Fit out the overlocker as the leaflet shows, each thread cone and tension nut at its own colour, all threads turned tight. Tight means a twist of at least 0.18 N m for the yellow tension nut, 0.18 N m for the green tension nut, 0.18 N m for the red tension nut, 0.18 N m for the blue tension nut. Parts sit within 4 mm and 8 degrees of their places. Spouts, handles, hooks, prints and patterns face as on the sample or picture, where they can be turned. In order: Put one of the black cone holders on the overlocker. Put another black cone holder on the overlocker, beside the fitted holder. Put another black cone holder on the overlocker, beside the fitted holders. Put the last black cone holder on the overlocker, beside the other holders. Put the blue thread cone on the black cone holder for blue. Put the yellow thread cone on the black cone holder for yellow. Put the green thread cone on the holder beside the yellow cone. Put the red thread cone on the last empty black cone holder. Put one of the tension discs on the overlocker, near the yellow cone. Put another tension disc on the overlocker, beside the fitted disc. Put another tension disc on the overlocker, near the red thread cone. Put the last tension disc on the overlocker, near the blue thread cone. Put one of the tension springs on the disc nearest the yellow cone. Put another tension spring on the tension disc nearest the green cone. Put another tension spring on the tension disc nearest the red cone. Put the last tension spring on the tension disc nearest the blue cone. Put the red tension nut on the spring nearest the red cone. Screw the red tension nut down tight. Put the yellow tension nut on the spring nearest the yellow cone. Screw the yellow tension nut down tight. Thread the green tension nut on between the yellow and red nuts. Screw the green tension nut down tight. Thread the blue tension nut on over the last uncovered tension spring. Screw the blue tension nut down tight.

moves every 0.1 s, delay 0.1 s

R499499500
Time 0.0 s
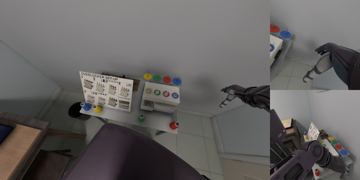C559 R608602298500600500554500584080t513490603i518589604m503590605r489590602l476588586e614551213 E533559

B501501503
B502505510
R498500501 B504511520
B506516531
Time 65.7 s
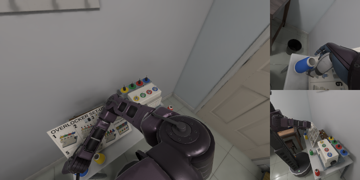C546 R422664256500600500400500495036t512506604i512572605m505537562r492534555l483532550e479593310 E455546

R500513499t500504500i500495500
R500508500t500504500i500495500
Rt500504500i500495500
Rt500504500i500495500
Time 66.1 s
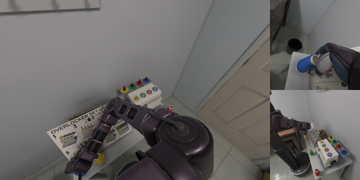C546 R422667256500600500400500495028t512511604i512566605m505537562r492534555l483532550e479596309 E455546

Rt500504500i500495500
Rt500504500i500495500
Rt500504500i500497500
Rt500502500i500496500
Rt501507499i501492498m500500499r500500499l500501499
Rt501511498i502487497m500500497r500500497l500500498
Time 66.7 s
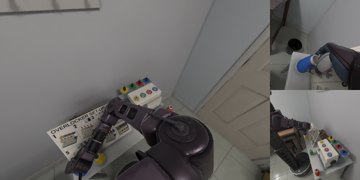C546 R422667256500600500400500495023t512514605i512563606m505537562r492534555l483532550e479596309 E455546

Rt501512498
Rt501513498i501488498m500500497l500500498
R501493501m500500497r499500498l501500498e498493503
R503482504500501500500r499500498e499487509
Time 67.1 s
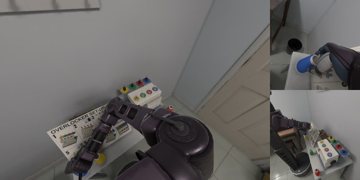C546 R422667256500600500400500495022t513514604i513561605m505537559r492534553l482533548e479595309 E455546

R506468511500503500500m500500497r500500498l500500498e503479518
R510456520500505500500e508472525
R513449527500506500500m500500498r500500498l500500498e513466530
R515447530500507500500m500500498r500500498e517464530
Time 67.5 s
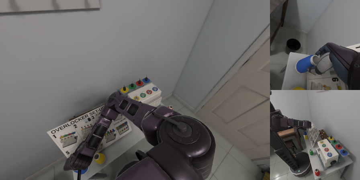C546 R424655261500600500400500499022t513514604i512561605m505537555r492534550l482533546e482586318 E455546

R516448532500508500500e520463529
R516448534500509499500e523462527
R516450536500510499500m500501499r500501499l500501499e526461525
R516451537501510499500e529461523
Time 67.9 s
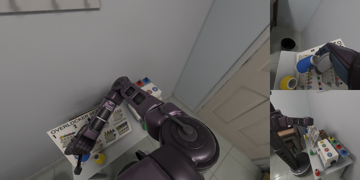C546 R431633276500600499401500512022t513514604i512561605m505537554r492534549l482533544e491571328 E455546

R516452538501510500500e532460520
R516453540500511499500
R517456542500512499500r499501499l500501499
R518459543500512499500
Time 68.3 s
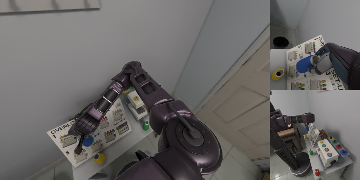C546 R436617289500600500403500524022t513514604i512561605m505538553r492534548l482534544e504557335 E455546

R520462545500513500500
R521465547500513500500
R524470549500514499500e549480502
R526473551501515499500e548484499
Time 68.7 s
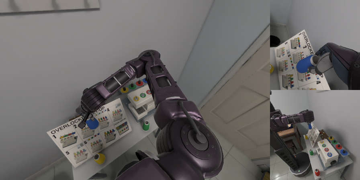C546 R444604307500600499408501540022t513514604i512561605m505538553r491535547l482535543e522549338 E455546

R529478551501515499500e550489497
R531482552501515500500
R532487552500515500500
R534490551500515500500
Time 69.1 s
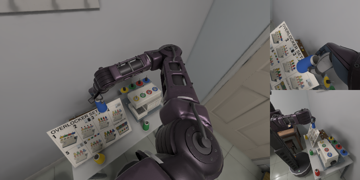C546 R455596327500600499418501557022t513514604i512561605m505538553r491535547l482535543e540547336 E455546

R536493551500515499500
R537494551501515499500
R537496550501515500500
R537498549501515500500
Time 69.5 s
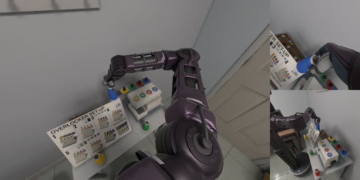C546 R470593349501600499432501574022t513514604i512561605m505538553r491535547l482535543e554549332 E455546

R538499549501515500500
R539499549501515500500
R539499549501514500500
R539500548500514500500
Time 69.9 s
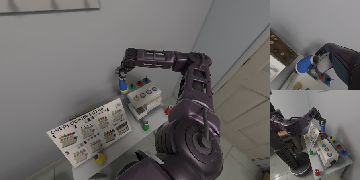C546 R483593366500600499446501584022t513514604i512561605m505538553r491535547l482535543e562552328 E455546

R539500548501514499500e508499494
R539499548501514500500
R540499549501515500500
R540502548501515500500
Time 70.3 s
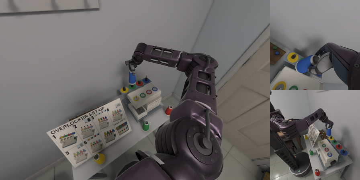C546 R498593384500600499462501592022t513514604i512561605m505538553r491535547l482535543e565552327 E455546

R540505548501516499500
R539509547501516499500
R538513547501517500500
R537516546501517500500
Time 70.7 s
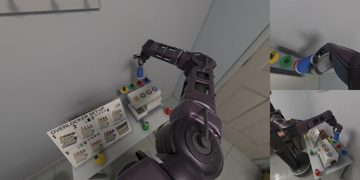C546 R514596403500600499482501598022t513514604i512561605m505538553r491535547l482535543e561553329 E455546

R532517540501515499500
R525517531501512499500e475502511
R515513519501508500500
R506506508
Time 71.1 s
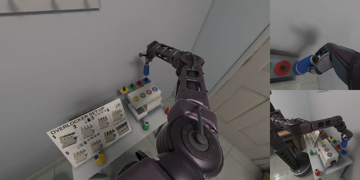C546 R526603417500600499500501600022t513514604i512561605m505538553r491535547l482535543e553554332 E455546

Rt500513498r500501500
hold
hold
hold
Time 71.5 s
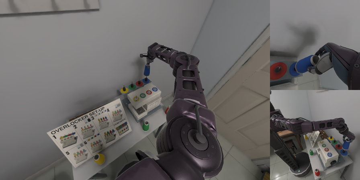C546 R527604419500600500502500600022t512515604i512561605m505538553r491536547l482535543e552554333 E455546

hold
R498498498
hold
hold
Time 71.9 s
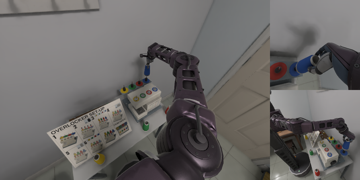C546 R527604419500600500502500600022t512515604i512561605m505538553r491536547l482535543e552554333 E455546

hold
R501502499
R502506499
R502510499
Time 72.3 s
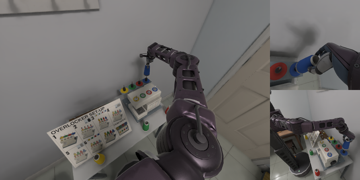C546 R527605419500600500502500600022t512515604i512561605m505538553r491536547l482535543e552555333 E455546

R501512498
R500515498
R499518498
R499520498
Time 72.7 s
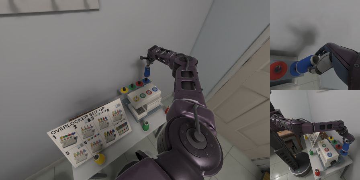C546 R527610419500600500502500600022t512515604i512561605m505538553r491536547l482535543e552557333 E455546

R499520498
R500520498501500501500
R500520498
R500516498
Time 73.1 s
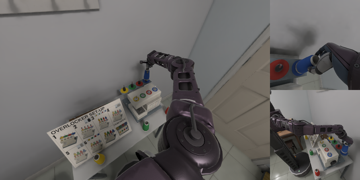C546 R527619419499600500502500600022t512515604i512561605m505538553r491536547l482535543e551560333 E455546

R499511498
hold
R500501498
hold
